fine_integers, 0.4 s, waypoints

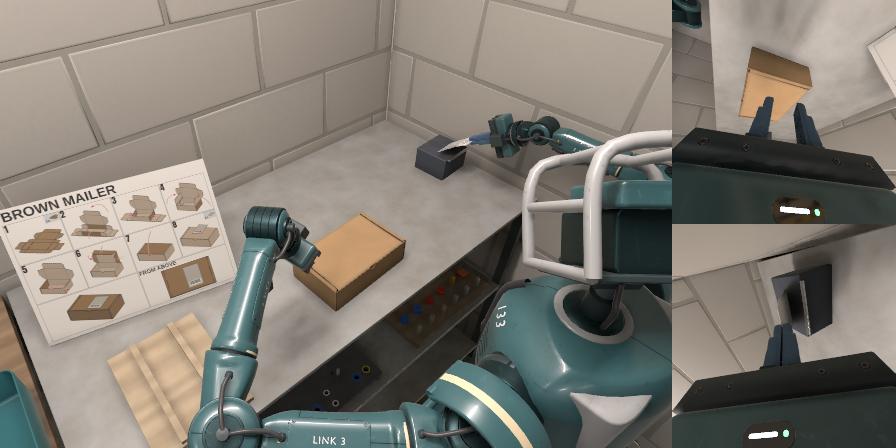R 566 -533 143, 86 4 -50, -50 -2 -87, 0. L 494 165 178, 25 -45 -86, 96 26 14, 30. Base. Camera -18 516 825, 56 -49 -67, -66 -75 0
56568,-53345,14277,-16152,15402,-8856,28,49410,16544,17793,16370,20608,-2765,3002,0,0,0

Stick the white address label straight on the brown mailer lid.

54497,-47770,17644,-16162,15414,-8841,39,49389,16546,17816,16370,20605,-2763,3002,7,-19,2
